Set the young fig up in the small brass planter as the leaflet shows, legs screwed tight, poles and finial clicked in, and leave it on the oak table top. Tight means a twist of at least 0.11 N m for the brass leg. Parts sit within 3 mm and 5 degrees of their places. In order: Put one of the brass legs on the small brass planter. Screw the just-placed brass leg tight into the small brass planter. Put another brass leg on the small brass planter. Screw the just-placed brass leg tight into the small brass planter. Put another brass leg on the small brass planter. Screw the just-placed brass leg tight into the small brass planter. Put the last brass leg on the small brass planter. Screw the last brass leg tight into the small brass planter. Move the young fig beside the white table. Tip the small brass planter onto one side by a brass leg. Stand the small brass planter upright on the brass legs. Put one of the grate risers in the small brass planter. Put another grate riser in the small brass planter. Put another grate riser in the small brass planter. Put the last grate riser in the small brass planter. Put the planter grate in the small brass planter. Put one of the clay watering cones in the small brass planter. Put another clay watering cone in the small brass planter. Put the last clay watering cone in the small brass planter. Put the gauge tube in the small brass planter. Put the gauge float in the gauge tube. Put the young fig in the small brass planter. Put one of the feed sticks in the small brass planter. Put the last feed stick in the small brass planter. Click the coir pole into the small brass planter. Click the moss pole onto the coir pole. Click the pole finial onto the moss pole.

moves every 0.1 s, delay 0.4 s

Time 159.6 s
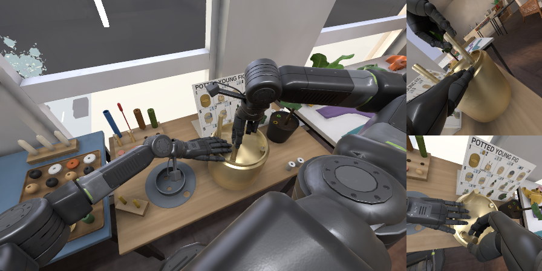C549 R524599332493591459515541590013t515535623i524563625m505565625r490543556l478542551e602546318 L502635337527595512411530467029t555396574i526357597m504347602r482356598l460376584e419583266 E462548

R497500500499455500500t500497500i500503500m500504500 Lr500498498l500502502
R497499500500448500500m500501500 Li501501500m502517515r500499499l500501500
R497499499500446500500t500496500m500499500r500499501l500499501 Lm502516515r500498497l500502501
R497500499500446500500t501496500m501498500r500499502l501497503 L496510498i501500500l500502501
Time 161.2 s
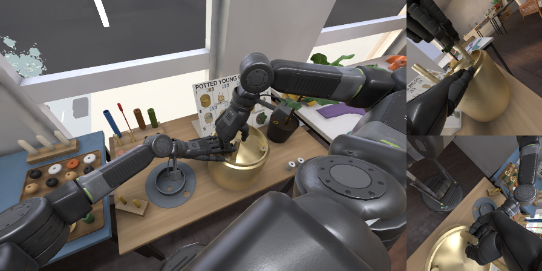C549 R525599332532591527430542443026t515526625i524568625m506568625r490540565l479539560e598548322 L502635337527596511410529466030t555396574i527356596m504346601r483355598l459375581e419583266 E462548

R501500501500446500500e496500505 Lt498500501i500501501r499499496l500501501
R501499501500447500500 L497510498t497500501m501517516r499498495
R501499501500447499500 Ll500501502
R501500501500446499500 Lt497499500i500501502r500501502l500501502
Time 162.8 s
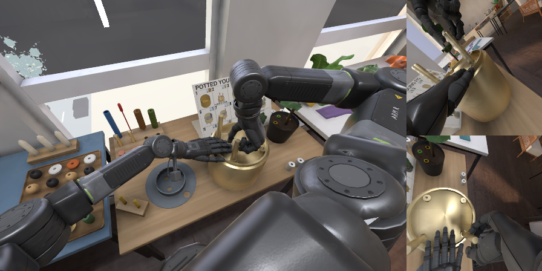C549 R524599332459590511587543477026t515526625i524568625m506568625r490540566l479539560e595550326 L502636337527596512410529466030t555396575i527356596m504346601r482355597l460377585e419583266 E462548

R498500501500502500500t500501500i499498500m500498499 Lt500499500m502518516r500500501
R498500500500513500500t501509497i499493499m500493498r500501499l500500499 Lr500500499
R498500499500525500500t502520492i498487496m500487495r500500497l500500497 Lr500500501
R497500499500540500500t504531486i498483494m499482492 Lt501500500m502518516r500501501
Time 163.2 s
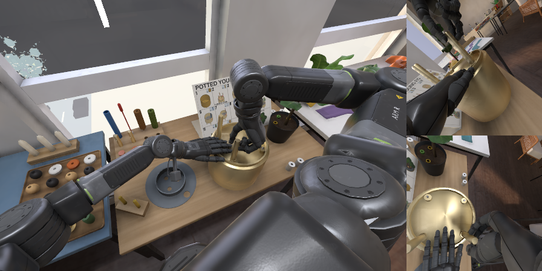C549 R524599332459591509588542480018t515531625i524565626m506565626r490540566l479539560e595550325 L502636337527596512410529467030t555396574i527356597m504346602r482355598l460378586e419583266 E462548

R496499499500550500500r500500497l501500497 Lr500500499
R496499499500555500500t504529486r500500497
R496499499501555501500r500500497l501501498
R497499500501556501500t504527487m501486493r500500497l500500498 Lr500500501
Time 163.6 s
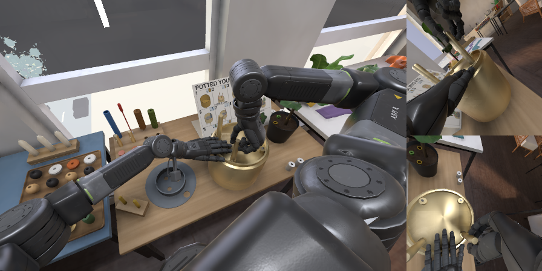C549 R524599332462591519581542460014t515535624i524563625m506564625r490540564l479539558e594550326 L502636337527596512411530466029t556396574i527357597m504346602r482355598l460378586e419583266 E462548

R497499500501555501500t504526488r500500497l500500498 Lt499500500
R497499500501555500500 Lm501519516r500501501
R498499501501554500500t504525489i496486495m500487494r500501498l500501498 Lr500499499
R498499501501555500500t503524489 Lr500500499
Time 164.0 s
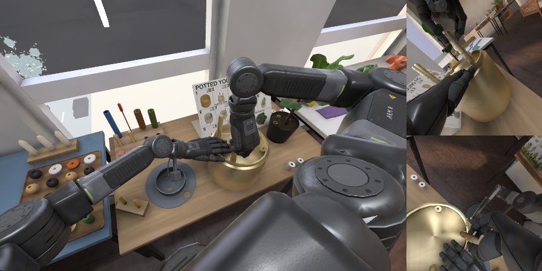C549 R524599332483591538539542418011t515536623i525563625m505562625r490540561l479539555e594551327 L502636337527596511411530466030t557396574i527357597m504346602r482355597l460378586e419583266 E462548

R499499501501555500500m500488495 L497510498t499500501r500501500
R499499501501555500500r499501499l500501499 Ll500500501
R499499501501554500500
R499499501501555499500
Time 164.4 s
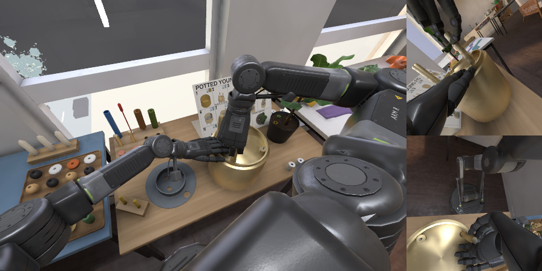C549 R524599332519591537460542418011t515536623i525563625m506562625r491540558l479540552e597549324 L502636337527596511410530467030t556396574i527357597m504347602r482354596l460378586e419583266 E462548

R499499500500555499500r500502499l500501499e508498492 Lt499499500l501503503
R499499500500555499500 Lm501519516l501504504
R500499500500554499500 Lt498499500i500502501l500502502
R500499500500554499500 Lm501519517l499500500
